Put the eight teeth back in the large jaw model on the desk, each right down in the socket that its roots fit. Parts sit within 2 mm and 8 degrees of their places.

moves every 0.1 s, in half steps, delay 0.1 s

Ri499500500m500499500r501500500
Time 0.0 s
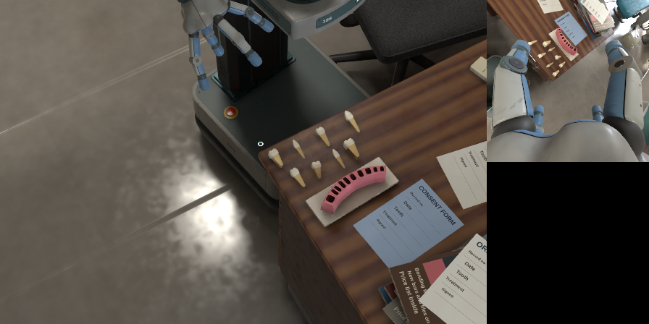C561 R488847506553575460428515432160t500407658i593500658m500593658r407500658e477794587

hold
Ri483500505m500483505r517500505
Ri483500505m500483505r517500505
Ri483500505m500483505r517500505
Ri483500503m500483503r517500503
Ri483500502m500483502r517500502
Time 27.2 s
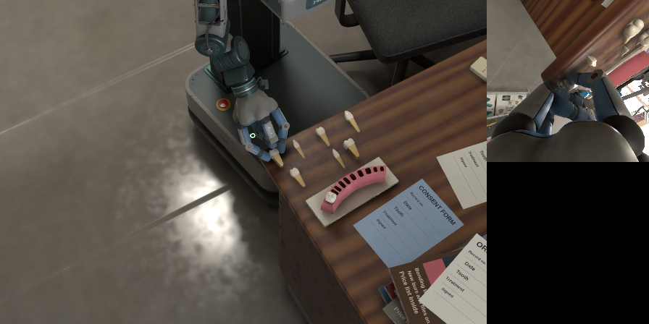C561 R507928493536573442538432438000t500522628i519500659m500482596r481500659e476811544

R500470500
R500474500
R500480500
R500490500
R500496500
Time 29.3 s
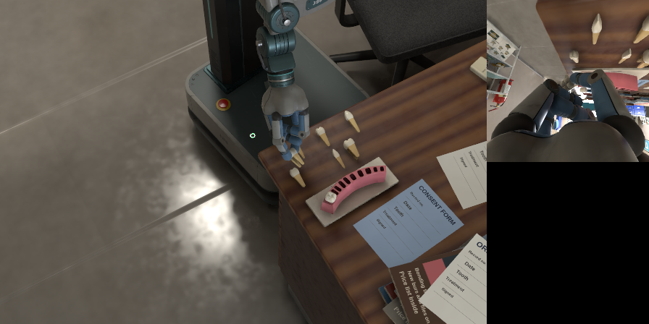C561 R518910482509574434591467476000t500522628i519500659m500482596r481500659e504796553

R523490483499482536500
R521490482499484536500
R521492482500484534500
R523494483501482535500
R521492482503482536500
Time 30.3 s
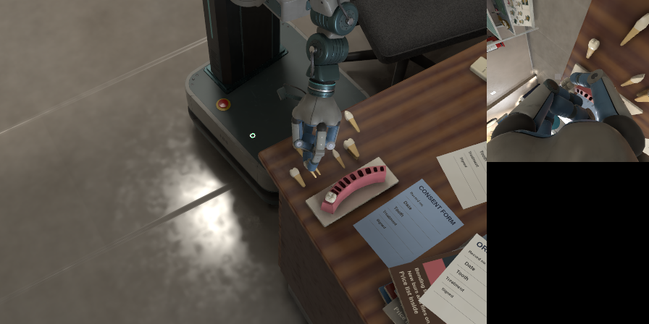C561 R529906472483575437595530510000t500522628i519500659m500482596r481500659e523798547

R524494481511482534500
R524494481511482534500
R527494480512480532500
R527494480515480531500
R525494479516482529500
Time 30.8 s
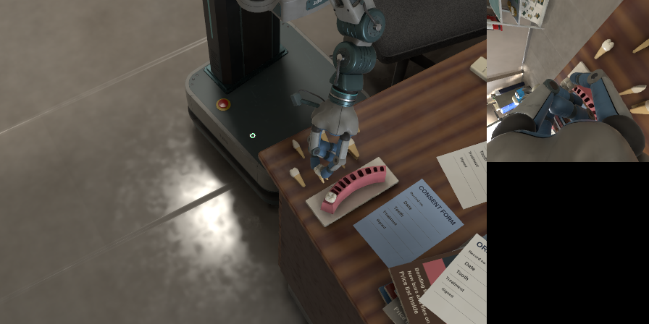C561 R535904467471576442579554531000t500522628i519500659m500482596r481500659e533800542

R528496479516482529500
R529496477518482530500
R530498478519480528500
R528502481517482523500
R521508486515486519500
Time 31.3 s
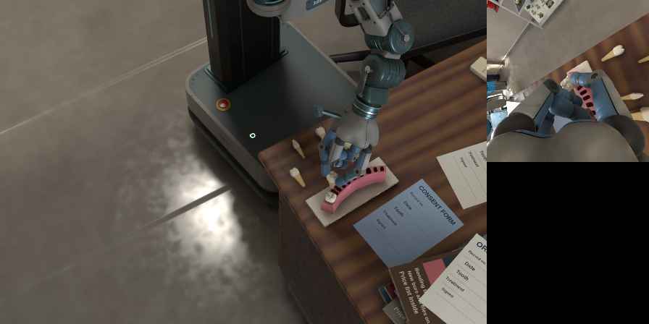C561 R542904462462577448556564552000t500522628i519500659m500482596r481500659e543804536

R513512493510492515500
R504516500507494508500
R499510502
R499504502
hold
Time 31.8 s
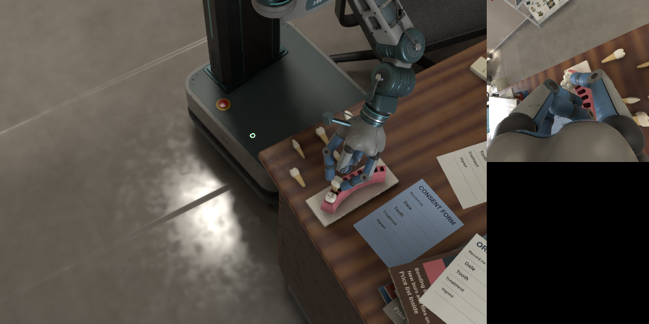C561 R544906461459577451549564559000t500522628i519500659m500482596r481500659e547807534

hold
hold
R502502501
R502504501499498502500
R502508501
R502514501500500500500
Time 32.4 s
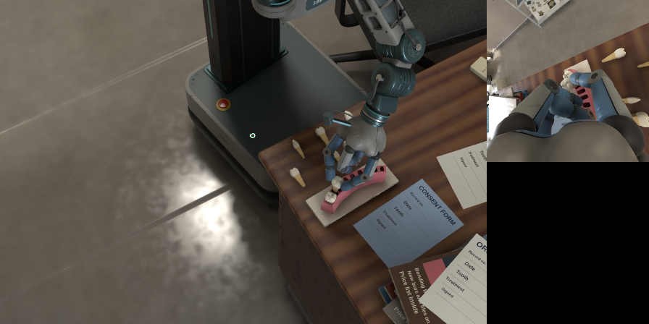C561 R544907461458576450548565559000t500522628i519500659m500482596r481500659e548808534

R500520500
R500522500
R500524500
R500524500
R499522502
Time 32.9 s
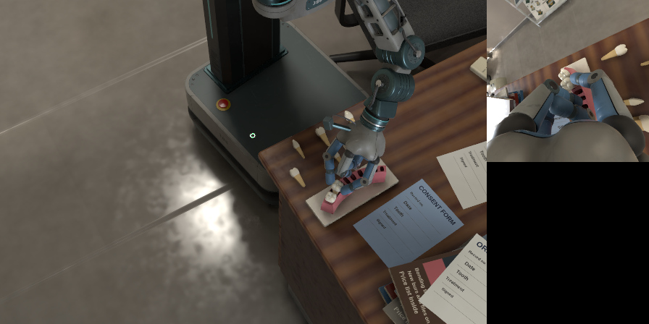C561 R544913461458576450549565559000t500522628i519500659m500482596r481500659e550811532

R500516500
R500510500
R500506500
hold
R500502500
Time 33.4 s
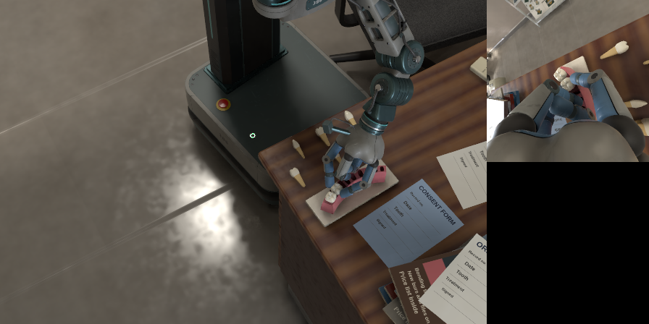C561 R544916462458576450549565559000t500522628i519500659m500482596r481500659e551813531

hold
hold
Ri508500500r492500500
Ri507500500r493500500
hold
Ri503500500r496500500
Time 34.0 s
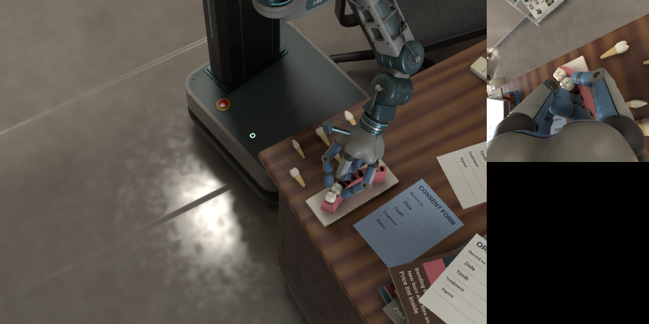C561 R544916462459576450549565559000t500522628i524500659m500482596r476500659e551813531

Ri500500499r500500499
Ri499500499
hold
Rr501500499
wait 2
R499492502497504496500
R500484504493508492500
R502482513488512484500e480484521
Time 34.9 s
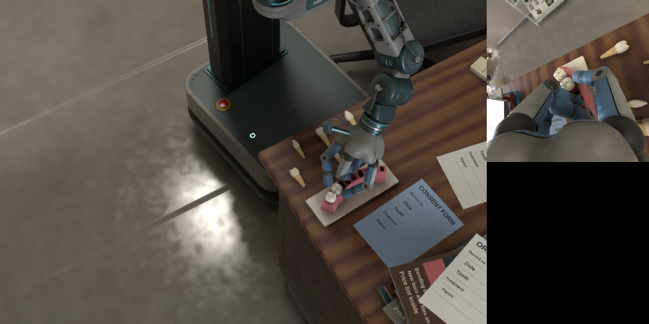C561 R544915462459576450551565557000t500522628i524500658m500482596r476500657e550811532

R505488521484514480500
R504494525481518476500
R506498526481520472500
R507500524482520470500
R503500524482520470500
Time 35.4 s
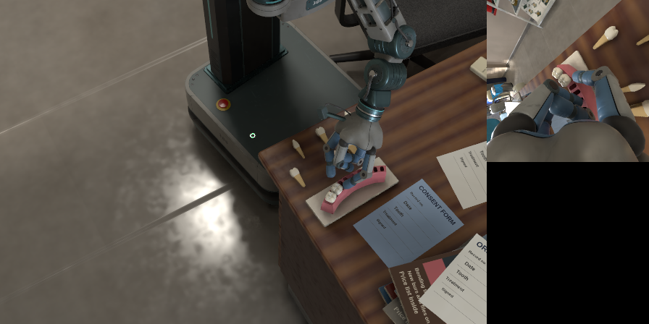C561 R546913468468576443574557535000t500522628i524500658m500482596r476500657e545807538

R503500524484520471500
R504502525485520469500
R504502523488520468500
R504502523488520468500
R504502523489520466500
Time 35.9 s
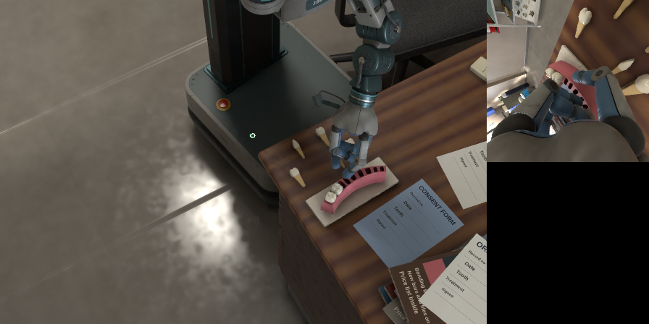C561 R547913473478575438591539515000t500522628i524500658m500482596r476500657e541805544

R505502521490520467500
R505502521491518466500e477496517
R503504520493518467500e477498522
R502502522493520467500
R503502520494520465500
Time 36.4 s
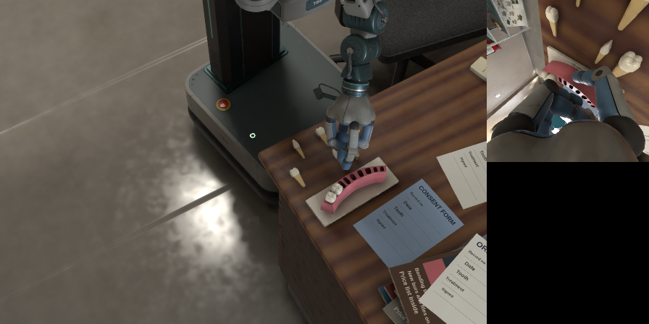C561 R548914479489575434599510495000t500522628i524500658m500482596r476500657e536803548

R505504521497518464500
R503502520499518465500
R503502520499518465500
R503504520500520466500
R503504520503520465500
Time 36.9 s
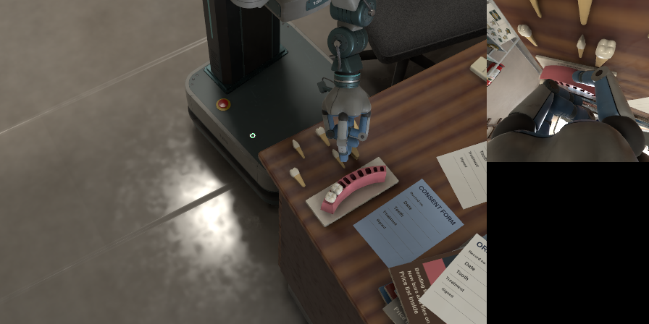C561 R550914485503574433594475476000t500522628i524500658m500482596r476500657e532802552

R503504520503518465500
R503504520503518465500
R505504521505518466500
R505504521506518464500
R504504523507518465500
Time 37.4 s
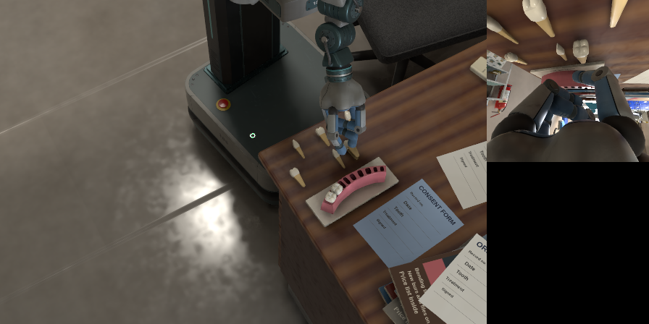C561 R551915489514574434578451461000t500522628i524500658m500482596r476500657e527802554

R504506523509518466500
R505506521509518466500
R504508523512518466500
R505510523514518466500
R504512518512516470500e480508503
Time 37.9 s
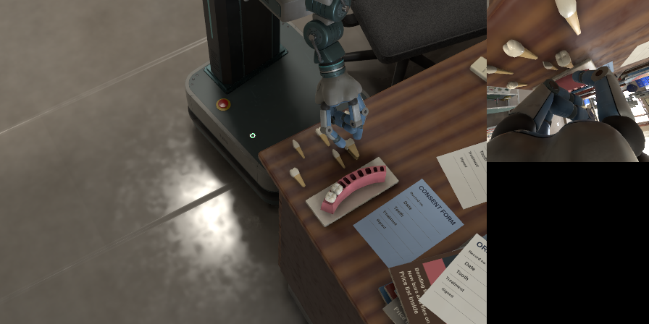C561 R552917496526574437551435444000t500522628i524500658m500482596r476500657e523802555

R501514514511512476500e483510498
R500516509507508483500
R501516503505504491500
R502510501502502496500
hold
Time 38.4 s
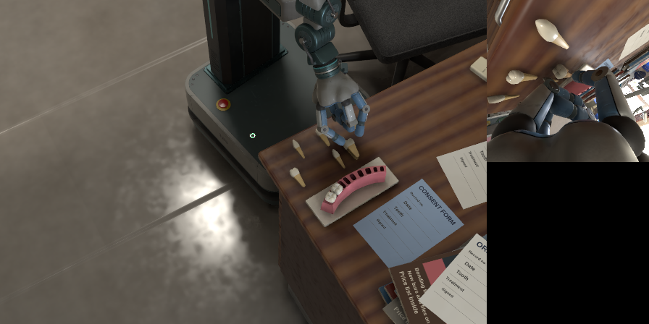C561 R553921498532573440535432436000t500522628i524500658m500482596r476500657e522804554

R500500500
hold
hold
R500506500
R500514500501500498500
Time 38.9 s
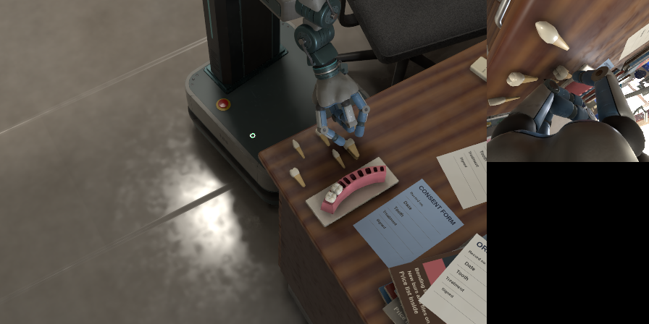C561 R553921498532573440535432436000t500522628i524500658m500482596r476500657e522805554

R500520500
R497524501
R497524501502500501500
R500520500
R500514500
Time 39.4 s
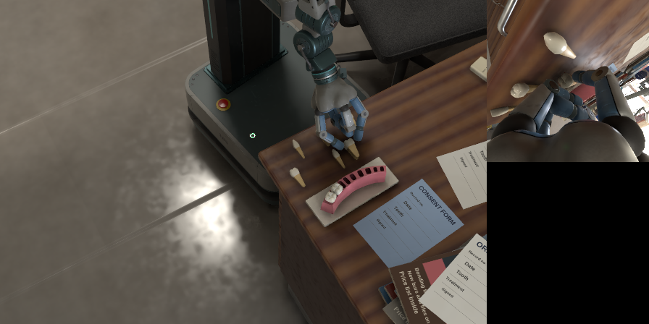C561 R553927498532574441535432435000t500522628i524500658m500482596r476500657e524809551

R500508500
R500504500
hold
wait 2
Ri492500500r507500501
hold
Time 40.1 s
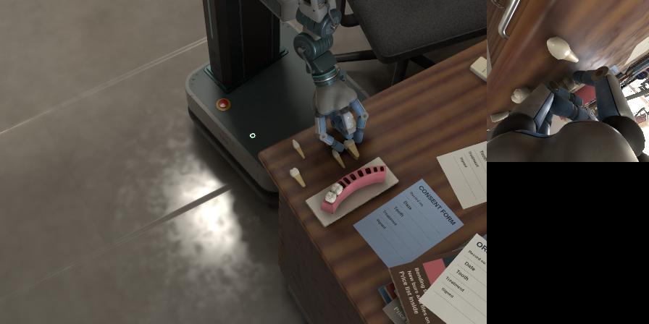C561 R553928498532574441535432435000t500522628i524500658m500482596r476500657e525810550

Rr507500500
Ri491500498r509500498
Ri488500496r513500496
Ri486500494r514500494
Ri485500493r515500493
hold
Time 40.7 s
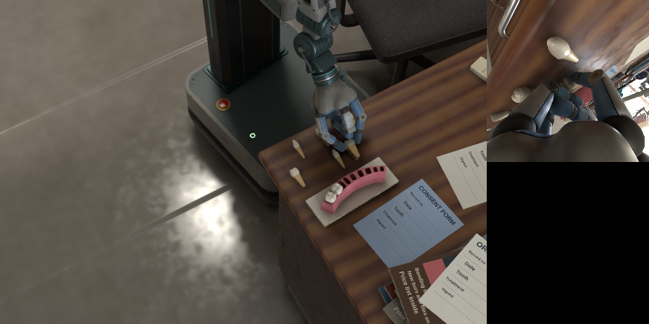C561 R553928498532574440535432435000t500522628i520500660m500482596r481500660e525810550

Rr515500493
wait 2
R500494500
R500484500
R501474498
R501470498
R500474500
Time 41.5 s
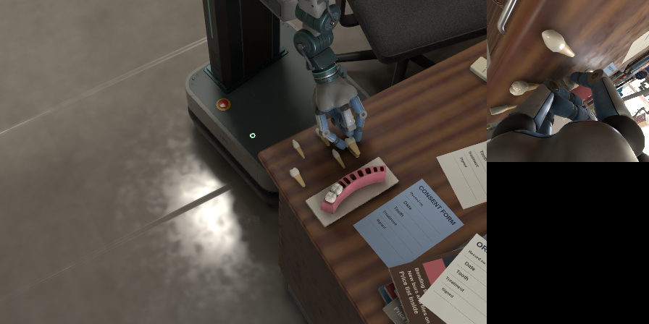C561 R553924498532574440535432435000t500522628i520500660m500482596r481500660e523806552

R500480500
R502488501
hold
hold
hold
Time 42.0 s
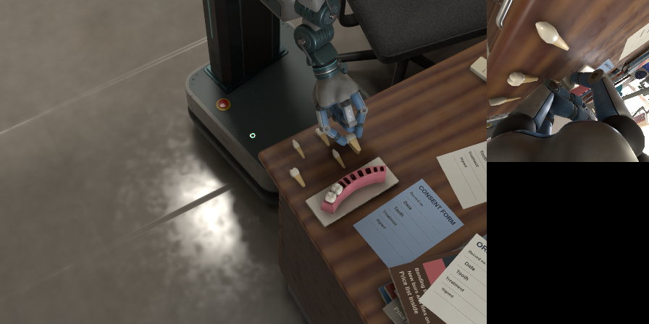C561 R553921498532574441535432435000t500522628i520500660m500482596r481500660e521804553

R501490498498498504500
R499478497495496509500
R500474496490492518500
R501478494488488526500
R502480492487486532500
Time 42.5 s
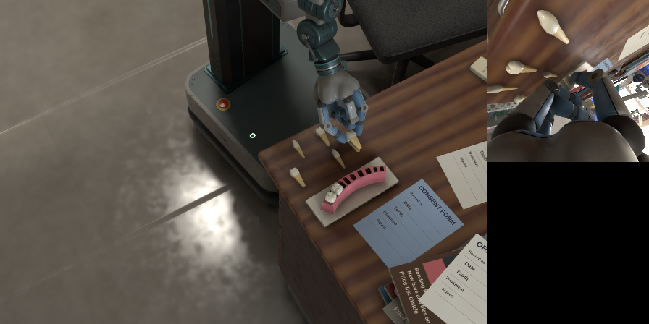C561 R553916497527574438546434441000t500522628i520500660m500482596r481500660e522801557

R501480489488484534500
R500482487488484534500
R501484485491486534500e516500509
R501486485493486535500
R500486487493484537500
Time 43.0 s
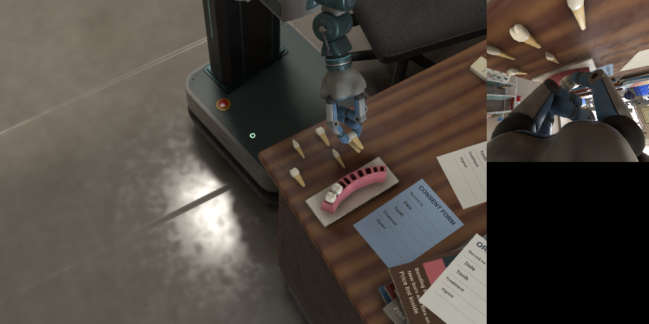C561 R552912494513574434573448456000t500522628i520500660m500482596r481500660e526799559

R501488485494484536500
R501488485496484537500
R500488484499484536500
R500490484499484536500
R500492484501484537500
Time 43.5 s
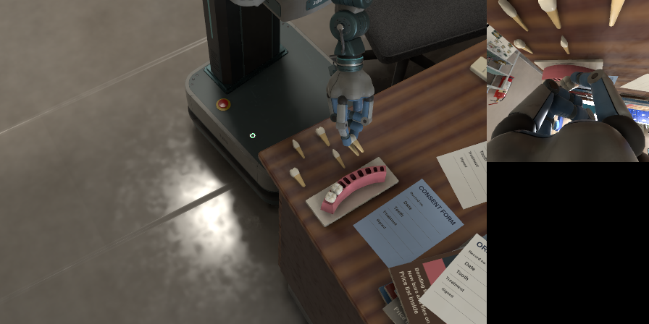C561 R552909490499574433592474470000t500522628i520500660m500482596r481500660e532799557

R500490484503484536500
R501490482503484536500
R501492482506484535500
R501494485508484536500
R501492482509484534500
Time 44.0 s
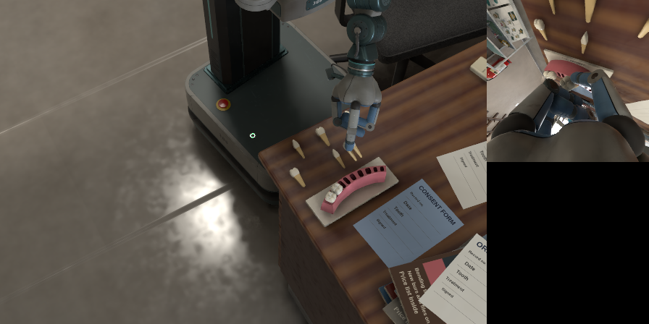C561 R552907486484575435599507485000t500522628i520500660m500482596r481500660e538799554

R501492482510484533500
R499492481511486534500
R499494481513484534500
R501494482514484533500
R499494481515484531500
